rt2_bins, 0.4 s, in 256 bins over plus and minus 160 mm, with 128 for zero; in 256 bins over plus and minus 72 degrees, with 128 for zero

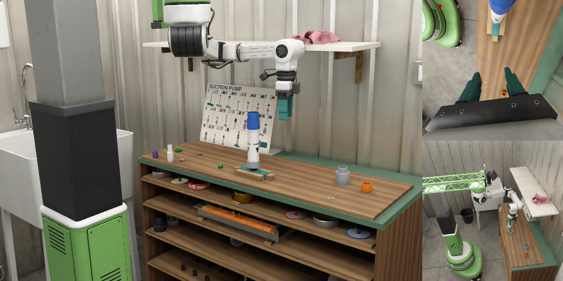R 650 -143 271, 0 0 -100, 95 30 0, 52. Base. Camera -676 -1023 607, 70 66 -26, 68 -73 -3

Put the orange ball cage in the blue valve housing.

0 136 63 88 128 128 136 115 128 128 128
